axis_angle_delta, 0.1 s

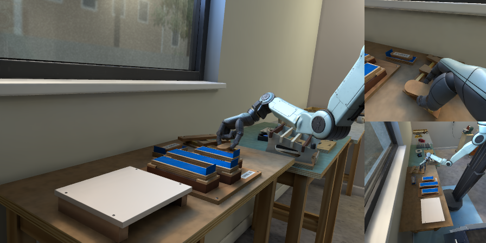R 635 -225 -9, 3 50 -87, 100 -5 0, 23, tips 20 26 149, 20 85 150, 8 52 81, -13 49 73. Base. Camera 162 986 304, 49 -85 -18, -86 -51 8

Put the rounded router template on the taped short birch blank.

position: 0.0 0.1 0.9; rotation: 0.70 0.11 -0.70 0.7; gripper: 0.8; thumb: 0.1 1.3 -0.2; index: 0.1 -1.2 -0.3; middle: 0.0 0.0 -0.3; ring: 0.0 0.1 -0.2
base: 0.0 0.0 0.0
